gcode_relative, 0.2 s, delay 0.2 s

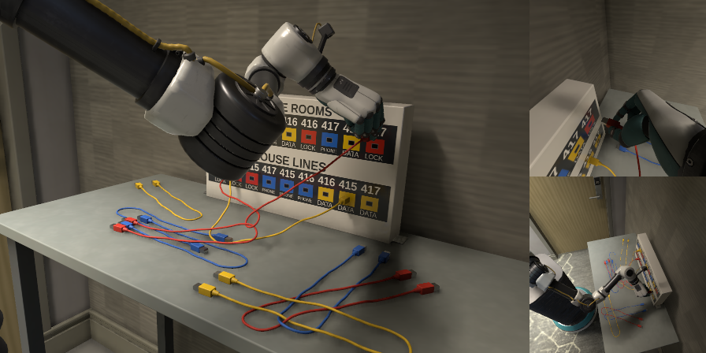R 416 -691 1089, 47 -34 -82, -59 -81 0, 3, tips 17 34 124, 16 58 125, 6 45 63, -10 43 56, -22 41 51. Base. Camera -401 -478 1219, 97 -2 -26, -2 -100 3

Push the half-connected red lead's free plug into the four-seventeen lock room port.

G91 G1 X3.0 Y-0.4 Z-4.2 A0.0 B0.0 C0.0 S0.0
M100 (thumb) -0.5 -5.1 2.3
M100 (index) -1.0 4.0 2.2
